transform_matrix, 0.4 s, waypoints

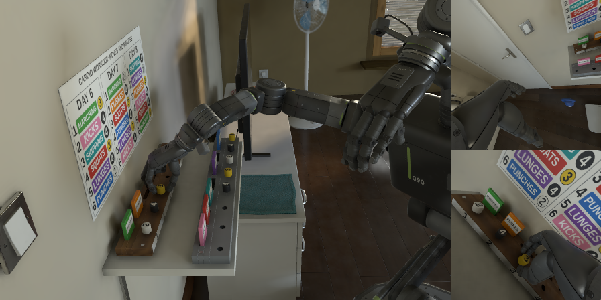R 696 -420 902, 14 -11 -98, 93 -32 17, 26, tips 15 26 124, 24 67 125, 6 68 125, -10 41 58, -22 41 53. L 509 112 1179, 0 0 -100, -100 0 0, 96, tips 15 12 123, 21 -106 124, 4 -106 125, -13 -107 122, -28 -104 102. Base. Camera 1011 503 1501, -44 -77 -46, -85 52 -7
right matrix: 0.336 0.931 0.144 0.696 0.940 -0.322 -0.111 -0.420 -0.057 0.173 -0.983 0.902; gripper: 0.026; thumb: 0.015 0.026 0.124; index: 0.024 0.067 0.125; middle: 0.006 0.068 0.125; ring: -0.010 0.041 0.058; little: -0.022 0.041 0.053
left matrix: 0.001 -1.000 -0.003 0.509 -1.000 -0.001 0.001 0.112 -0.001 0.003 -1.000 1.179; gripper: 0.096; thumb: 0.015 0.012 0.123; index: 0.021 -0.106 0.124; middle: 0.004 -0.106 0.125; ring: -0.013 -0.107 0.122; little: -0.028 -0.104 0.102
base: 0.000 0.000 0.000

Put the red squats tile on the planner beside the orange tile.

right matrix: 0.336 0.931 0.144 0.696 0.940 -0.322 -0.112 -0.420 -0.057 0.173 -0.983 0.917; gripper: 0.028; thumb: 0.015 0.025 0.124; ring: -0.010 0.041 0.064; little: -0.021 0.039 0.059
left matrix: 0.001 -1.000 -0.001 0.508 -1.000 -0.001 0.000 0.113 0.000 0.001 -1.000 1.179
